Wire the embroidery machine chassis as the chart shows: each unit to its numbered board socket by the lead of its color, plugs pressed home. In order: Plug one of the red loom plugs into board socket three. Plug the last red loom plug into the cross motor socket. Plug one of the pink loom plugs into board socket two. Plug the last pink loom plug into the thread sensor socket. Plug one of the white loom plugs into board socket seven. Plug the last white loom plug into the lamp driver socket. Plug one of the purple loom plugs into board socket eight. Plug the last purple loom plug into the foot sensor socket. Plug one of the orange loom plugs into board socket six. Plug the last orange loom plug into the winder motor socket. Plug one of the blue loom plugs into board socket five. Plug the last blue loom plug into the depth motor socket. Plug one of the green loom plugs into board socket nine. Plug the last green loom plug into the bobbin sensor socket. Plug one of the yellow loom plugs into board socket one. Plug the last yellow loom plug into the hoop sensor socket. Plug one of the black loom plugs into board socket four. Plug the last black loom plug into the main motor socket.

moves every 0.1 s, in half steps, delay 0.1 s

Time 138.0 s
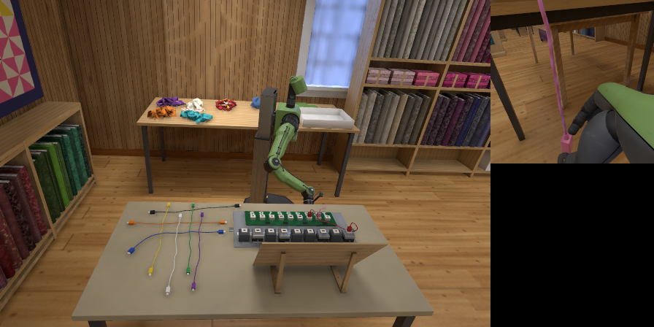C528 R621787595548579461440497420016t515525624i516568625m506544574r490540566e552714651

R500498500
Rt500505500i499497500
Ri500496500
Rt500505500i500496500
Rt500504500i500495500
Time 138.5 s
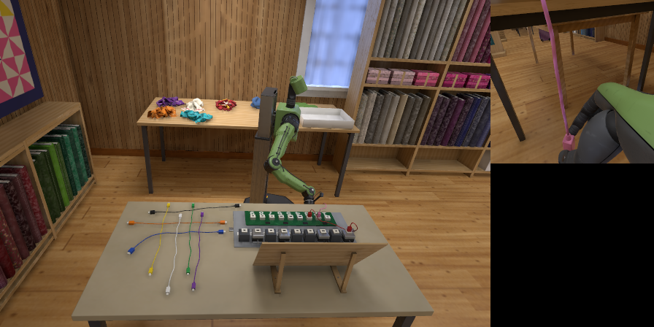C528 R622787595548579461440497420010t515529624i515565625m506543574r490540566e552714651

Rt500504500i500495500
Rt500504500i500495500
Rt500504500i501495500
Rt500500499i500499500
